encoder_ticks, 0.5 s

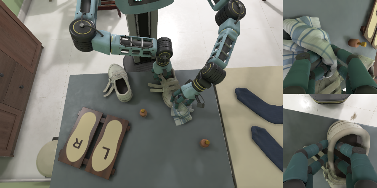R joints 90 20 -102 97 88 -77 -11, 429 -17 53, 0 0 -100, 2 100 0, 1, tips 18 -8 129, 19 8 130, -19 6 130, -19 -8 130. L joints 68 22 -73 66 -87 61 -60, 596 8 65, 12 -59 -80, -9 -81 58, 0, tips 20 4 132, 19 -10 133, -19 0 128, -19 12 134. Torso joints 620. Base. Camera 818 -168 795, -39 4 -92, 23 97 -6
3070,2270,882,3154,3053,1167,1926,1,18,-8,129,19,8,130,-19,6,130,-19,-8,130,2824,2301,1220,2793,1061,2740,1369,0,20,4,132,19,-10,133,-19,0,128,-19,12,134,620,0,0,2048

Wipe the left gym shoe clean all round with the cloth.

3067,2272,880,3152,3051,1171,1923,0,18,11,118,19,-26,105,-19,-31,99,-19,25,107,2813,2346,1225,2825,1069,2741,1355,0,19,-25,112,19,33,100,-19,31,103,-19,-33,99,619,0,0,2048
